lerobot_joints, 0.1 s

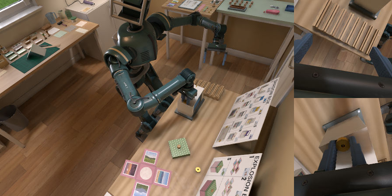R joints 78 35 -75 103 -97 100 167, 449 -128 144, 0 0 -100, -98 18 0, 25. L joints 61 64 -53 106 -79 75 -38, 466 228 180, 16 -54 -82, -96 -28 -1, 110. Torso joints 394. Base. Camera 729 -748 1011, -44 46 -77, 81 58 -12
{"right_j1.pos": 78.5, "right_j2.pos": 34.7, "right_j3.pos": -75.0, "right_j4.pos": 102.7, "right_j5.pos": -97.4, "right_j6.pos": 100.3, "right_j7.pos": 166.7, "right_grip.pos": 23, "left_j1.pos": 61.1, "left_j2.pos": 64.3, "left_j3.pos": -53.5, "left_j4.pos": 106.2, "left_j5.pos": -78.7, "left_j6.pos": 74.7, "left_j7.pos": -37.7, "left_grip.pos": 100, "t1.pos": 394.1, "forward.pos": 0.0, "left.pos": 0.0, "turn_left.pos": 0.0}

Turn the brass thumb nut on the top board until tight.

{"right_j1.pos": 78.6, "right_j2.pos": 34.8, "right_j3.pos": -75.1, "right_j4.pos": 102.7, "right_j5.pos": -97.2, "right_j6.pos": 100.2, "right_j7.pos": 162.4, "right_grip.pos": 36, "left_j1.pos": 61.1, "left_j2.pos": 64.3, "left_j3.pos": -53.5, "left_j4.pos": 106.2, "left_j5.pos": -78.7, "left_j6.pos": 74.7, "left_j7.pos": -37.7, "left_grip.pos": 100, "t1.pos": 394.1, "forward.pos": -0.1, "left.pos": -0.1, "turn_left.pos": 0.0}
